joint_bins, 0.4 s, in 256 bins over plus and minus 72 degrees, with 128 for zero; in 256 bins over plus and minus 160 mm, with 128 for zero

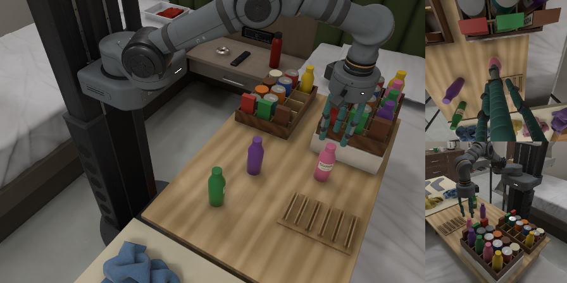R joints 23 -45 53 55 -25 86 -128, 649 125 970, -1 0 -100, 81 59 0, 48. Torso joints 783. Base. Camera 719 -603 1562, -38 62 -69, 85 53 0

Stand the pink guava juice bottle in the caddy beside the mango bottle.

129 127 128 129 128 126 130 95 128 128 128 128
